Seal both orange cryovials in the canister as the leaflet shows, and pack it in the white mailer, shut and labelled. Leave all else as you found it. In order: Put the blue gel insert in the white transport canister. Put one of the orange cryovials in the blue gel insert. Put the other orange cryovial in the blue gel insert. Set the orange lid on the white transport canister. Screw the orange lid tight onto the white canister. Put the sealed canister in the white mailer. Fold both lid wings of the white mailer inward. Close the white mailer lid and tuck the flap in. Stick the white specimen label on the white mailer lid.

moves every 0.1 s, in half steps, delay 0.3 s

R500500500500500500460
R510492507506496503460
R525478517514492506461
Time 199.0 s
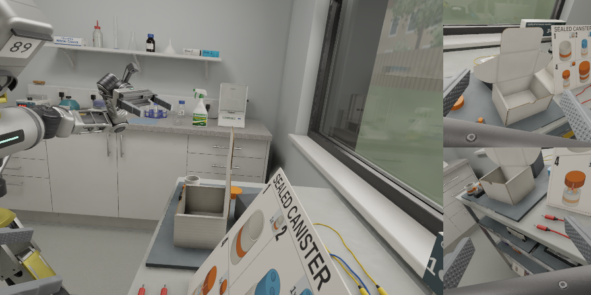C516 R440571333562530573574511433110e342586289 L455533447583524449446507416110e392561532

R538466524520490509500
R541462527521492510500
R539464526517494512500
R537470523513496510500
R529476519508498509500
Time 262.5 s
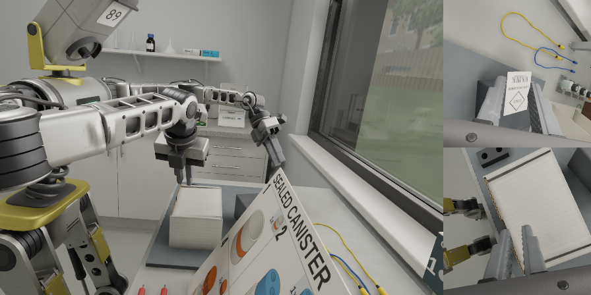C516 R481567403507590543597503477000e441526320 L548568440537576446513439422028e469524514

L503514489496490513500
R500500500500500500500
hold
hold
R494496494501506499500 L507512493
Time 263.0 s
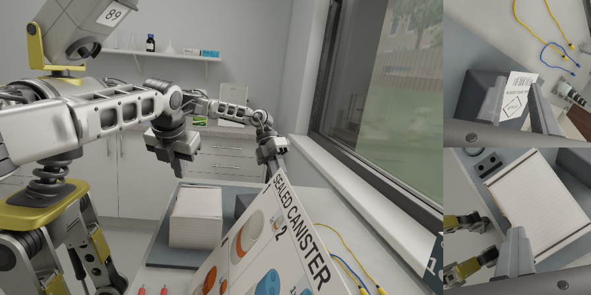C516 R479563401513588545594504465000e434525315 L549579432528577442534436431028e473533502

R490494490501512499500 L510526485
R493494490 L510530479
L510524479
L509516483499500499500
L507510485494500497500
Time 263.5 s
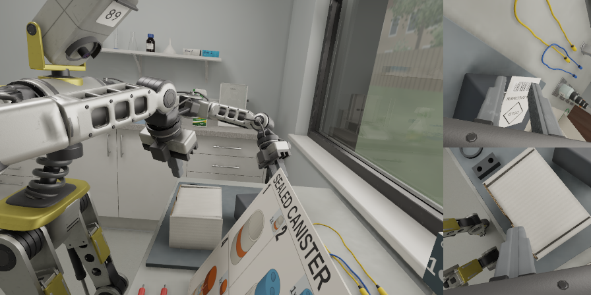C516 R478563399516588545591504460000e432525314 L551582430528577442534436431028e473535499

L506496492487500493500
L503488497482500490472
L500488503485500493500
L499492501490500496500
R499500499
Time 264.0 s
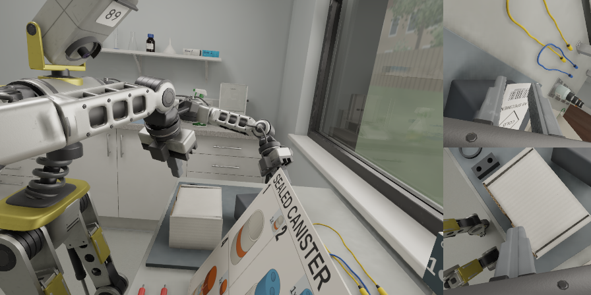C516 R478562399516588545591504460000e432525314 L553584426530572438531430435026e473538495

L501494499
L500478497
L497454497
L490438496500502500500
L476432490501504501500
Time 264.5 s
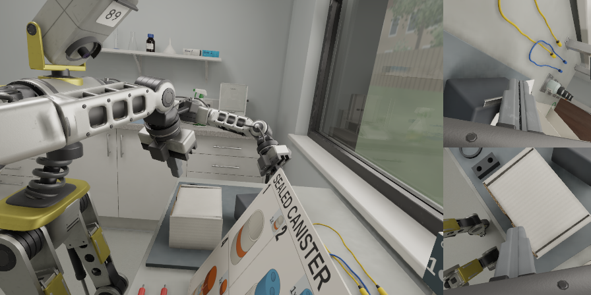C516 R478562399516588545591504460000e431525314 L552582427532567433529426439000e473540500

L448438475501510501500
L420448464501516501500
L400462458501518504500
L389472455501518504500
L380486455500520506500e490476530
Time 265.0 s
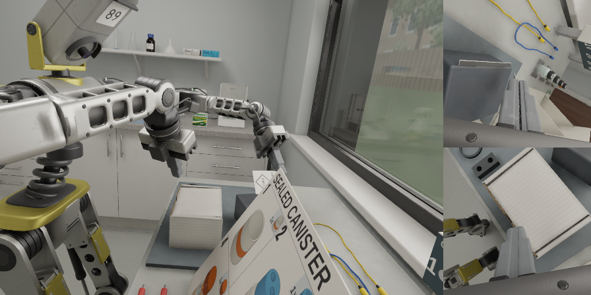C516 R478562399516588545591504460000e431525314 L544566423528568432526426438000e472532504

L376500456499520504500
L387522465497516503500
L407538476497512500500
L438544491499508496500
L466538500499504493500
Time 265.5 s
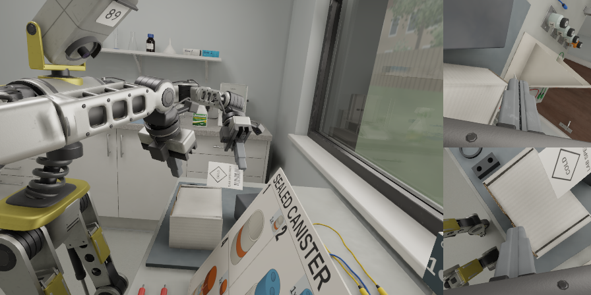C516 R478562399516588545591504460000e431525314 L514562412515568428518427434000e470525513

L486524503
hold
hold
hold
hold
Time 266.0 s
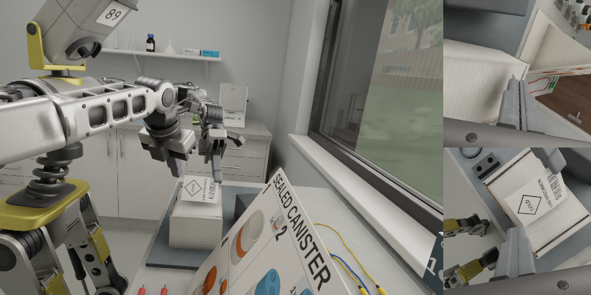C516 R478562399516588545591504460000e431525314 L502571410514567427512426434000e468527517

R513526516506504494500 L501512501
R524552530509508492500 L501526504
R528566537510508490500e517522509 L501534510
R528562534507506490500 L500534514
R521550527504504493500 L497530514
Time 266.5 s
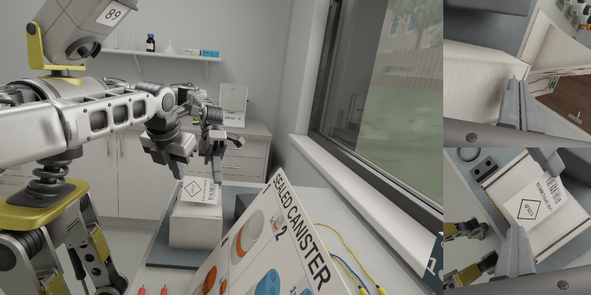C516 R479566401519586547591503458000e432526314 L502573410514567427512426434000e468528517

R514538520 L497524508
R508528511 L499516504
R503524503 L499510501
R501518499
R500512497 L500500500500500500516
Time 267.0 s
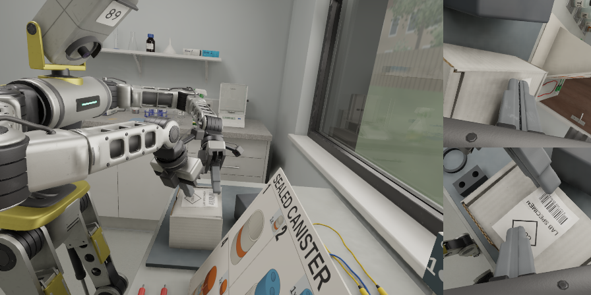C516 R485579409525583550589500455000e437531317 L502580413514567427512426434000e468532519

L500496503
L501492504
L505500520
L511496534
L512488550
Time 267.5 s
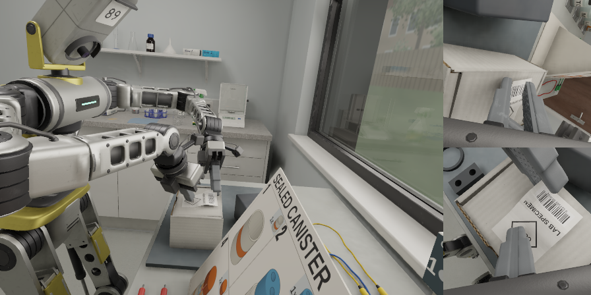C516 R485582409526582550589500455000e437533317 L502580413514566426512425435015e467532519

R501504499 L504478552
R510494502 L492456555
R520482506 L480436556500500500540
R532482510 L467430569500500500540
R539496512 L458436577500500500540
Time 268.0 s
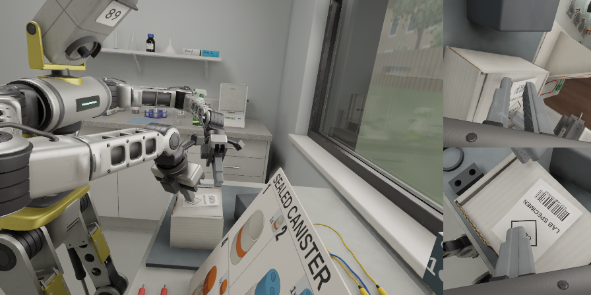C516 R485582409526583550589500455000e437533317 L503576424514567427512426434016e464532526

R527512507 L461452569500502500514
R510520502 L470470549501502501500
R501516499 L484484524
R501506499
R510494502
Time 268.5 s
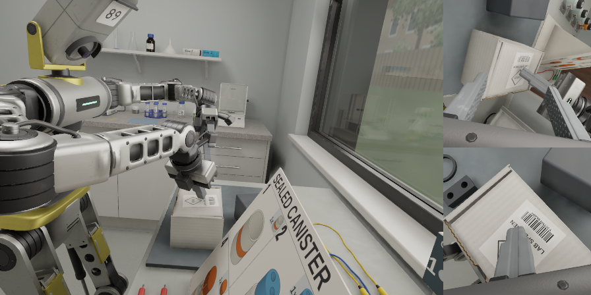C516 R493581411525583550589500455000e442533321 L494560441514567427512425434070e451526543

R521482502 L501502499
R534484506
R538496505
R527512505
R510520502
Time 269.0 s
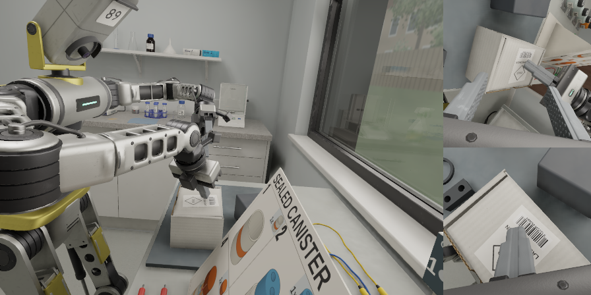C516 R496580411525583550589500455000e443533322 L493559443513567427512426434070e448526545

R500516500e500502500
R497504497e499496499
R489482489e492486491
R478454477499500501540
R464428466500500500540
